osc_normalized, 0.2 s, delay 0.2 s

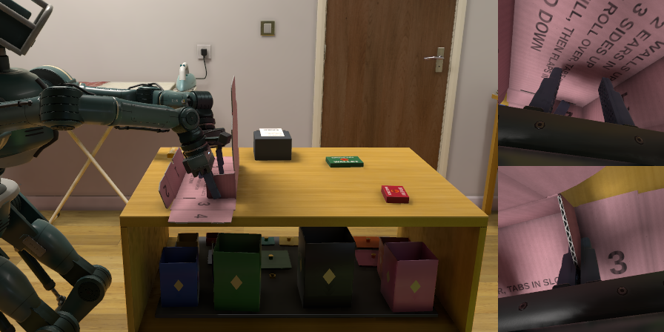R 632 -121 18, 37 3 -93, 7 -100 0, 3. L 600 2 33, 20 -40 -89, 93 36 5, 48. Base. Camera 830 -1387 483, -8 95 -29, 100 9 0

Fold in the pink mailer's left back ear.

[0.000, 0.000, 0.000, 0.000, 0.000, 0.000, 1.00, -0.003, 0.288, 0.015, -0.003, -0.124, -0.106, 0.09, 0.000, 0.000, 0.000]
